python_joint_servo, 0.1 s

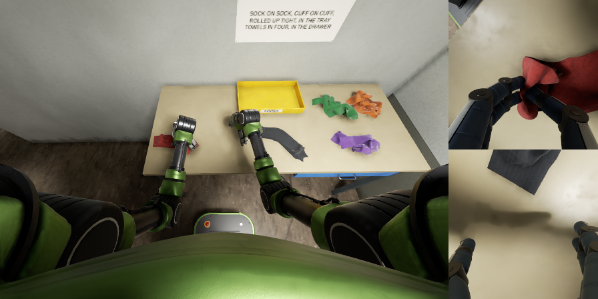R joints -14 14 86 13 -62 161, 604 -72 877, 0 0 -100, -86 -51 0, 126, tips 0 -75 145, 12 74 147, -12 74 147. L joints -8 7 97 -25 -87 -124, 521 185 871, -11 -14 -98, 64 75 -18, 0, tips 0 11 145, 12 -6 148, -12 -6 147. Torso joints 688. Base. Head 0 63. Camera 97 0 1674, 45 0 -89, 0 -100 0
right.servo_j([-0.237, 0.253, 1.501, 0.219, -1.084, 2.804])
right.gripper.move(0.126)
right.move_thumb(0.000, -0.075, 0.145)
right.move_index(0.012, 0.074, 0.147)
right.move_middle(-0.012, 0.074, 0.147)
left.servo_j([-0.138, 0.115, 1.690, -0.433, -1.510, -2.172])
left.gripper.move(0.000)
left.move_thumb(0.000, 0.011, 0.145)
left.move_index(0.012, -0.006, 0.148)
left.move_middle(-0.012, -0.006, 0.147)
torso.move(0.688)
base.move(0.000, 0.000, 0.000)
head.move(0.000, 1.100)

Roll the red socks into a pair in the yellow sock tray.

right.move_thumb(0.000, -0.075, 0.146)
right.move_middle(-0.012, 0.074, 0.146)
left.servo_j([-0.034, 0.197, 1.603, -0.255, -1.601, -2.225])
left.move_thumb(0.000, -0.012, 0.132)
left.move_index(0.012, 0.016, 0.137)
left.move_middle(-0.012, 0.013, 0.137)
head.move(0.001, 1.099)
